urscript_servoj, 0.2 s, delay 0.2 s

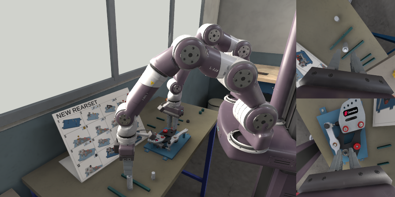R joints -27 19 34 103 -2 24 140, 368 -34 97, 1 -1 -100, 93 -36 1, 23. L joints 18 32 22 90 -1 35 1, 457 323 106, -1 1 -100, -33 95 1, 33. Torso joints 731. Base. Camera 216 825 623, 29 -87 -39, -95 -32 0
servoj([-0.4737, 0.3248, 0.5962, 1.7944, -0.0307, 0.4214, 2.4390]) # right
rq_move(194) # right
servoj([0.3204, 0.5629, 0.3913, 1.5761, -0.0133, 0.6125, 0.0220]) # left
rq_move(167) # left
set_torso([0.731])
set_base([0.000, 0.000, 0.0000])

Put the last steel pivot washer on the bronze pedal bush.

servoj([-0.5830, 0.3340, 0.6156, 1.8021, -0.0066, 0.3841, 2.4472]) # right
rq_move(255) # right
set_base([0.000, 0.000, 0.0002])
